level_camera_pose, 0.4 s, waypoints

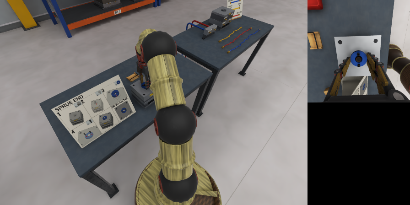R -60 751 760, 0 100 0, 68 0 -74, 56. Camera 910, 0 79 62, 100 0 0
R485688440500600500568500426056

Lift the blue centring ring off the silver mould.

R485679441500600500568500426048
